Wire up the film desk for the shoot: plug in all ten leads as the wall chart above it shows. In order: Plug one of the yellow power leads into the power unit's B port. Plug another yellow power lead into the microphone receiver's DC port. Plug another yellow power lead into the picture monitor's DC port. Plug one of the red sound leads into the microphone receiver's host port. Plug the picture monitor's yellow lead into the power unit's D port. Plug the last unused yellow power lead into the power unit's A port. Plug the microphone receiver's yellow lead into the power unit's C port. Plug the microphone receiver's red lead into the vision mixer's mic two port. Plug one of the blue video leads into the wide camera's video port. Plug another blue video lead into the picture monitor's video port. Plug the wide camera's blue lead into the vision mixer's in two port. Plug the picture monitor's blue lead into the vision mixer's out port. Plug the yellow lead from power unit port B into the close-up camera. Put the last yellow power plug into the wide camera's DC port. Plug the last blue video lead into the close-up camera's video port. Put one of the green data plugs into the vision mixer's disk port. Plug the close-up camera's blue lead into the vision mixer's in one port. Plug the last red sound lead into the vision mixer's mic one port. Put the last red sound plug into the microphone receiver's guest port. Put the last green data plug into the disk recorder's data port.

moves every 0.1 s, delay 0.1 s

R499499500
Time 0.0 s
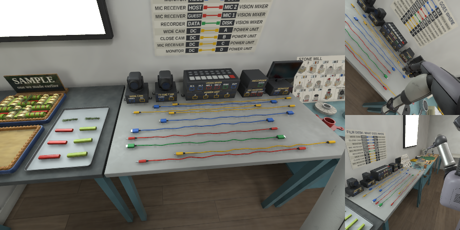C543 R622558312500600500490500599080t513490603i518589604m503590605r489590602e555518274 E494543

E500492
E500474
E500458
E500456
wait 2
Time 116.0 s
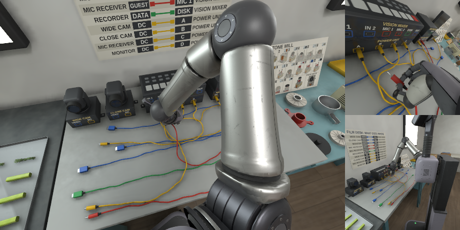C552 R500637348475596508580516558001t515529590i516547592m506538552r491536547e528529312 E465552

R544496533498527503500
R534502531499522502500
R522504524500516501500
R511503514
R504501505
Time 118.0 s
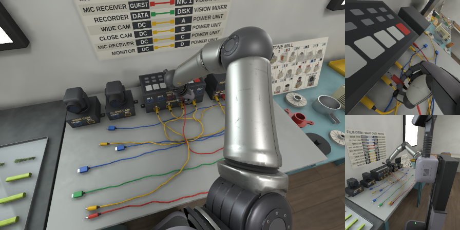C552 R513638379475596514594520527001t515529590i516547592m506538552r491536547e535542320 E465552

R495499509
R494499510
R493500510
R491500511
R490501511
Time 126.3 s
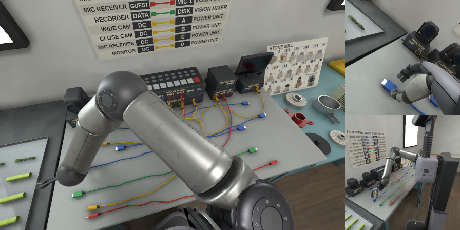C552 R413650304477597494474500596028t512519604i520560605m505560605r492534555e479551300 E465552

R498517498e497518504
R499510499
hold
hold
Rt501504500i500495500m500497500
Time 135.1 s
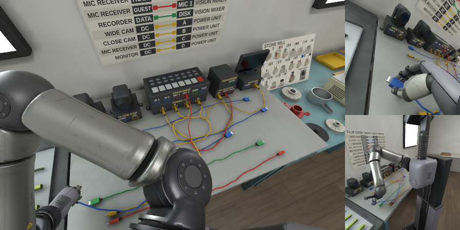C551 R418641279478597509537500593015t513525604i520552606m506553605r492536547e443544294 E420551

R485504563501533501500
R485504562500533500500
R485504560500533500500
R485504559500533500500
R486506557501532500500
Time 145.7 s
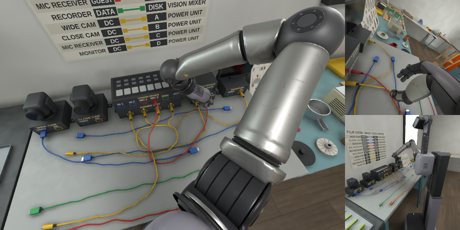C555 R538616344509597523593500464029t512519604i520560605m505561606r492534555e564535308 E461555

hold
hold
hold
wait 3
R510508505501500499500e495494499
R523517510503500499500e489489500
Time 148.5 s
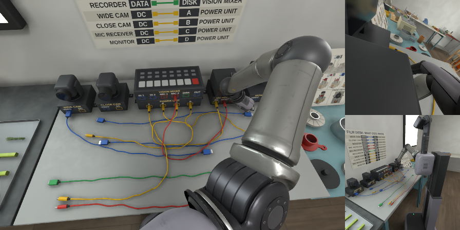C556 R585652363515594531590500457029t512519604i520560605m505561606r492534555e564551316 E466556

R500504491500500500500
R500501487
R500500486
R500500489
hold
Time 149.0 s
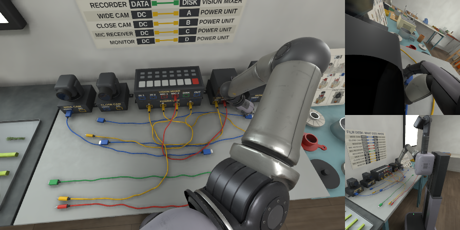C556 R586653360515594531590500457028t512519604i520560605m505560605r492534555e564551316 E466556

hold
R500500498
hold
hold
R499485499500504500500
R499471499499508501500
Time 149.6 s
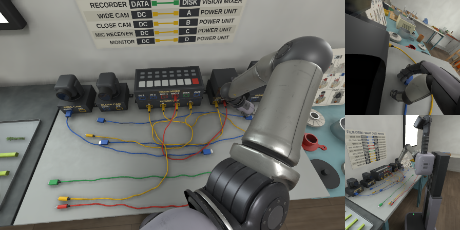C556 R586653359515594531590500457028t512519604i520560605m505560605r492534555e564550315 E466556

R499466498498516502500
R500473496497523503500
R501483495496527504500
R501490494496529505500
R501493494497530506500
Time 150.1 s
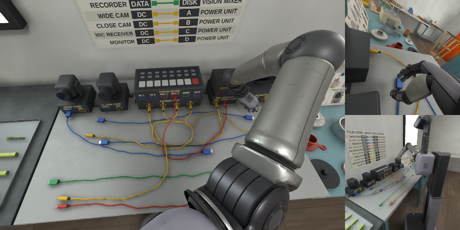C556 R586642358519595523575501434029t512519604i520560605m505560606r492534555e565546313 E466556

R501495493497530506500
R502495492498530506500
R502495492498530506500
R502495493499530506500
R502496493499530506500
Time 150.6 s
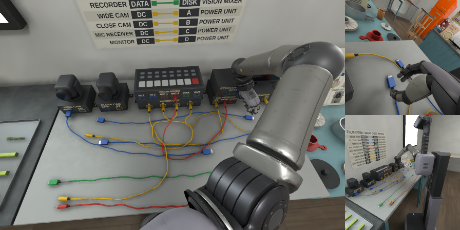C556 R587641355518598511539503408029t512519604i520560605m505560606r492534555e569551313 E466556

R503497493500530506500
R503500493500529506500
R502507493500526505500
R501514494501521504500
R501512496501514503500
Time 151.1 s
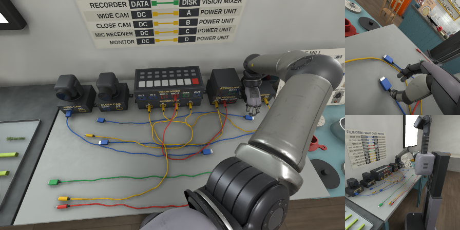C556 R588641352513599505499505400029t512519604i520560605m505560606r492534555e573557312 E466556

R500507498
hold
hold
hold
R502505498499504498500
R504511497499508496500
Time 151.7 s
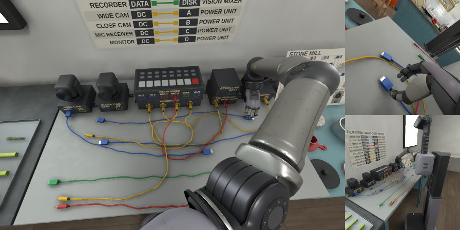C556 R588644351511599504489506401029t512519604i520560605m505560606r492534555e574561312 E466556

R505518497499510496500
R505522497500509496500
R503521498
R501516498500503499500
R499509499
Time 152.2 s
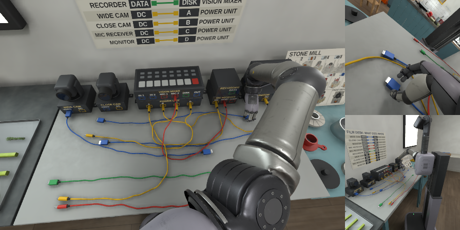C556 R590651350516599502479505402029t512519604i520560605m505560606r492534555e572566314 E466556

R499504499
hold
Rt500503500i500496500m500496500
Rt500504500m500496500
Ri500495500m500496500
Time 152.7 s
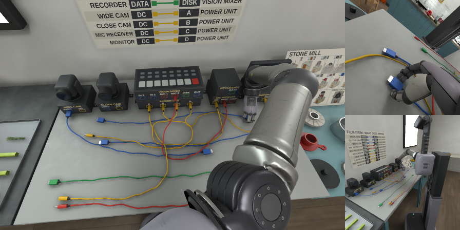C556 R590654351516599501478505403025t512520604i520558605m505558605r492534555e572568315 E466556

Rt500503500i500495500m500496500
Rt500503500i500495500m500496500
Rt500501500i500499500m500496501
Ri499499500m500501501
Rt501509498i499495499m500498499r500500499
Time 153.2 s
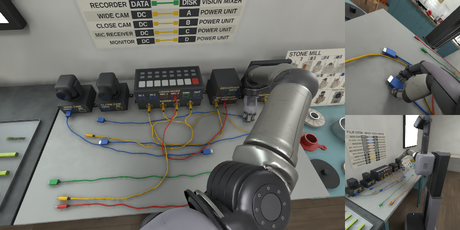C556 R590654351516599501478505403019t512522604i520553606m505554605r492534555e572568315 E466556

Rt502518494i499491497m499495497r500500497
Rt503523492i498489496m499491496
Rt502521493i498489496
Rt502521493i498488496m500491497r500500498
Rr500500498
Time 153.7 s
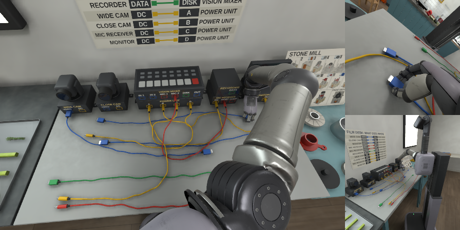C556 R590654350516599501478505403016t512524604i519553605m505553604r492534552e572568315 E466556

Rr500500498
hold
Rr500500498
hold
R500492499500497499500
R501478499500492500500r500501499
R502470498500485500500
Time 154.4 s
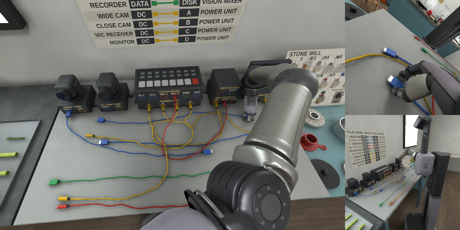C556 R590653350516599501478505403016t512524604i520552605m505553605r492534549e572568315 E466556

R503472497500478500500
R505480496500473499500r500501499e503475492
R506488497500470499500
R507493497499469500500
R507496497499468500500
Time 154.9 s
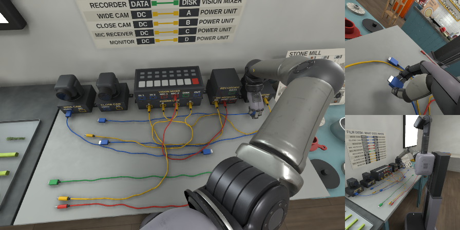C556 R592644350516599507509505401015t512524604i520552605m506553605r492535547e575558311 E466556

R507497496500468500500e495478496
R507498496500468500500e490475498
R508498496500469499500e486474500
R508498497500469499500e484475501
R508499497500469500500e482477501
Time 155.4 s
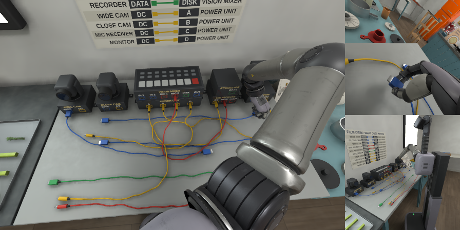C556 R595643349511599513553505415015t512524604i520552605m506553605r492536547e572548309 E466556

R509499497500469500500e481478501
R509498496500469500500e485481499
R508498497500469500500e487483498
R507498497500468500500e484485501
R507499498500468500500e483487502
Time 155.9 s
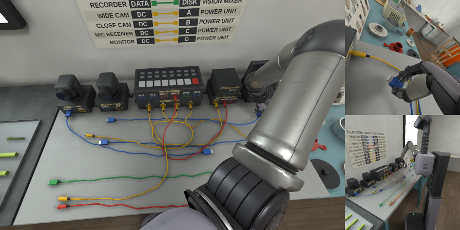C556 R599643348505599516585505447015t512524604i520552605m505553605r492536547e565539309 E466556

R507499499500468500500
R507500500500469500500
R506503503500471500500
R505507508500474500500
R502508510500480500500
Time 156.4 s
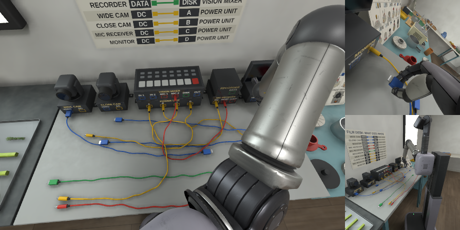C556 R602644349497599517599505490015t512524604i520552605m506553605r492536547e559535310 E466556

R501506507
hold
hold
hold
hold
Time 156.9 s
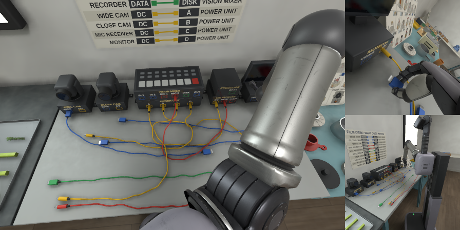C556 R603646351494599516600505508015t512524604i520552605m506553605r492536547e560537311 E466556

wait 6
Rm499490495r500501499
hold
R499501502
R500504509
R500507518
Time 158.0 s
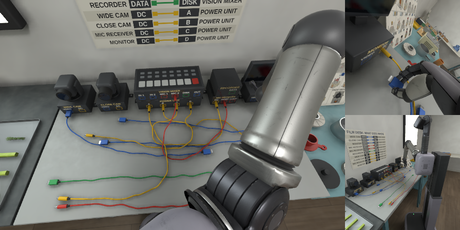C556 R603646352494599516600505508015t512524604i520552605m505553604r492537546e560537311 E466556

R500508525
R499507528500499500500
R499505528
R499503525
R498501521
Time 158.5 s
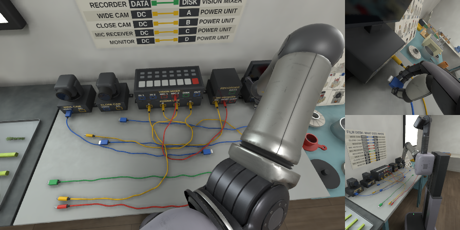C556 R603649362494599515600505508015t512524604i520552605m505553604r492537546e562543314 E466556

R498499516
R498499511
R499499508
R499499506
R499499505
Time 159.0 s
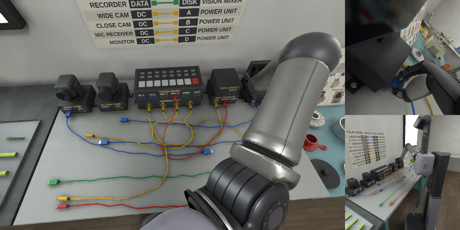C556 R603650368494599515600505508015t512524604i520552605m505553604r492537546e564547314 E466556

hold
hold
hold
R496499505
R493500507t505529487i498486494m500487494
R492500509t506531486i498484494m500486494
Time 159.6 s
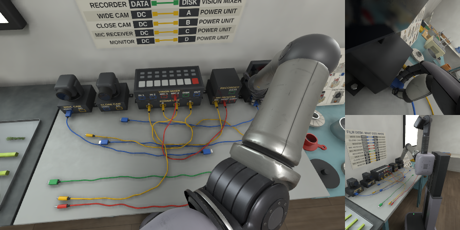C556 R603650369494599515600505508015t511524604i520552605m505553604r492537546e565548314 E466556

R491500511
R491500513m499485493
R491500514
R490500514
hold
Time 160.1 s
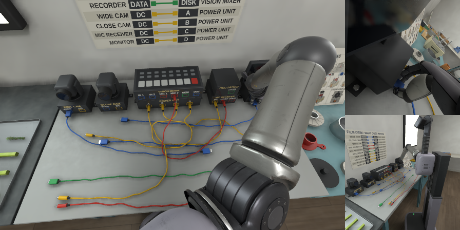C556 R602650371495599514600504507015t509526604i520553605m506554605r492537546e564550316 E466556

hold
R491501510
hold
hold
R497499504501499500500t504523491i498486495m499488495
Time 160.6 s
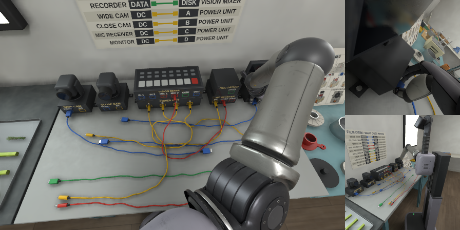C556 R601650372495599515600504507015t510526603i520554606m506554605r492537546e564551317 E466556

R501498498t501508498i499495499m500496499
R502498496t500499500i500501500m500501500
R500497494500500500500t500498500i500502500m500502500
R495487486500504500500t500498500i500503500m500503500
R489476475500509500500t500497500i500504500m500504500
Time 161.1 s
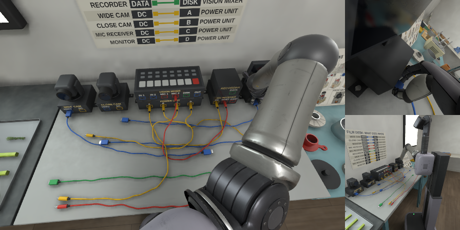C556 R602649368495599515600504506020t511524604i520557606m506557605r492537546e564547314 E466556

R476472464500517499500t501495500i500506499m500506500r500499504e476464494
R464476457500525499500i500504499m500504500r500497505e470466496
R454485455500531499500i500501499m500501500r500498506
R449492455499533499500t501499500i500499500r500499505
R446496454499534499500r500500504
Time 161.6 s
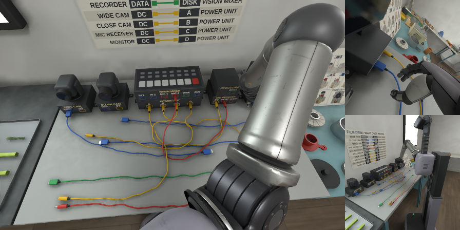C556 R588641353502599517596503472029t512519604i520561605m506561605r492534553e553534312 E466556

R443497453499534499500m500499500
R440498452499534499500t501500501
R438498451499534500500e480491500
R438498451499534500500e482493500
R439498451498534500500e485495499
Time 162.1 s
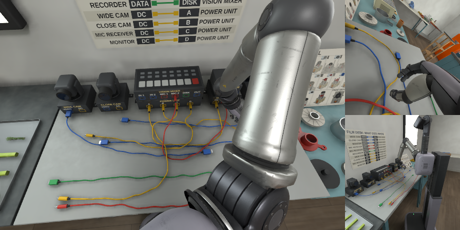C556 R567640336509599514575502434029t513519605i520560605m506560605r492534555e546530312 E466556

R441498453498534500500e489497500
R444498455498534500500e492498500
R446500457499534500500e496501501
R449503459499534500500e508507503
R456509465499530500500e519514507
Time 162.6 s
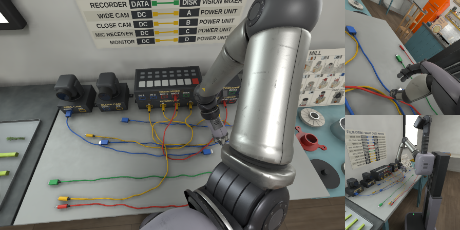C556 R544640317515599507536501407028t513519605i520560605m506560605r492534555e540528312 E466556

R465514473498524500500e519520511
R478513483499516500500
hold
R495502496500503501500
R498500498
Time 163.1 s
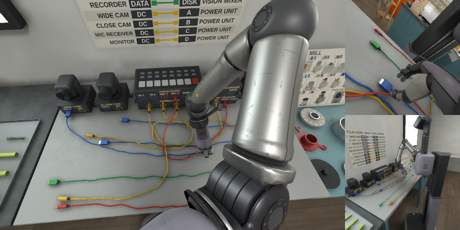C556 R533644308517599502509500400028t513519605i520560605m506560605r492534555e545534315 E466556

hold
hold
hold
R504506500500499500500
R508512500
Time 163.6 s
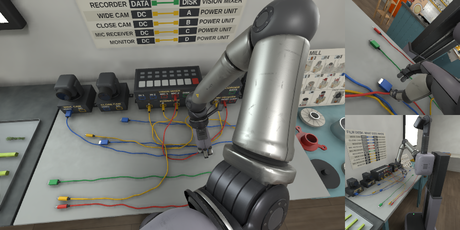C556 R533644308516599502510500400028t513519605i520560605m506560605r492534555e545534315 E466556

R510519500
R508522500500499500500
R505521499
R502517499
R500510499
